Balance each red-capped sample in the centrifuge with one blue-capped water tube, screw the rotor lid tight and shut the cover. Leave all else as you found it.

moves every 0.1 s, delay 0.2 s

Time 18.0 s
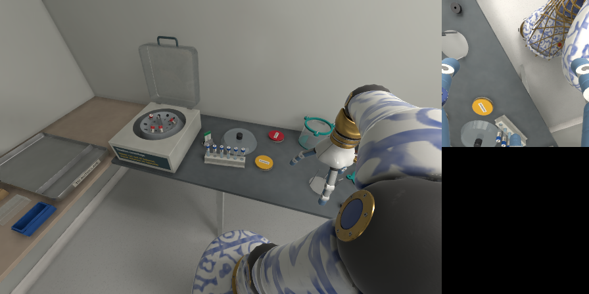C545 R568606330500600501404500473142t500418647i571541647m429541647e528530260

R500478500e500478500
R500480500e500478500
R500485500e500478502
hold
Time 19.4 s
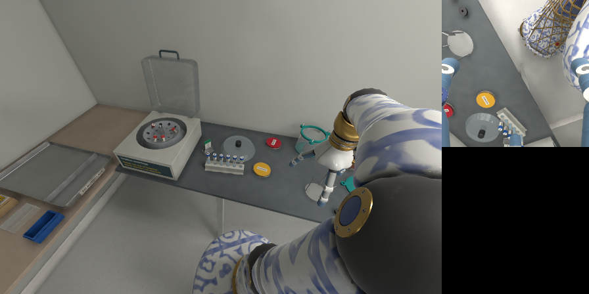C545 R568607330499600501404500473142t500418647i571541647m429541647e527529260

B528545457
B531550451
B535555446
B537558443
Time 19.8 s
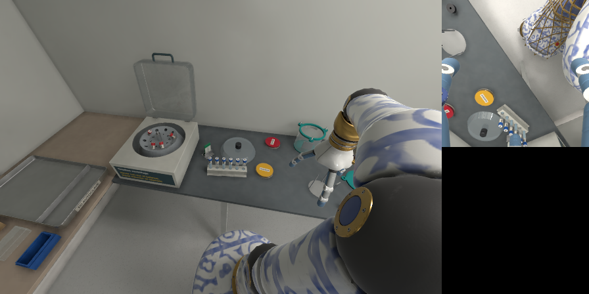C545 R568607330500600501404500473142t500418647i571541647m429541647e528529260

B538560442
B538560441
B538559443
B536556445
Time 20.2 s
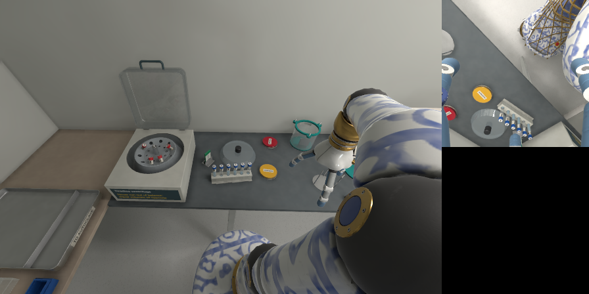C545 R568607330500600501404500473142t500418647i571541647m429541647e528529260

B533553449
B530548454
B526542459
B521534466
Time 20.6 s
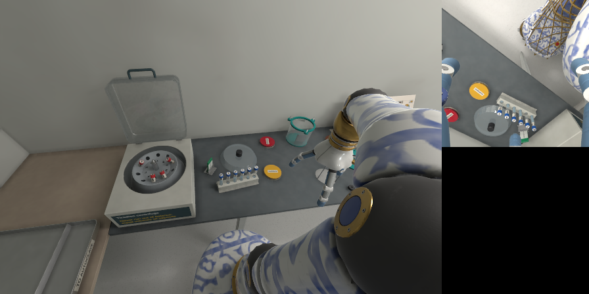C545 R568607330500600501404500473142t500418647i571541647m429541647e529529260

B516527474
B511519483
B506510492
hold
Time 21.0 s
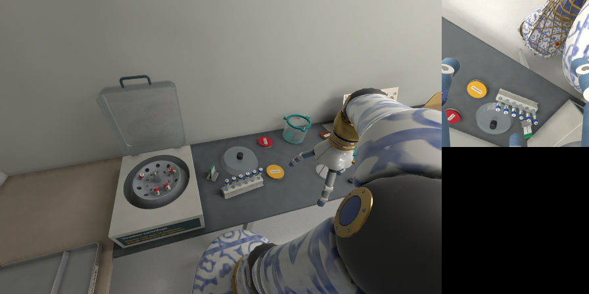C545 R568607330500600501404500473142t500418647i571541647m429541647e528529260

hold
hold
hold
hold
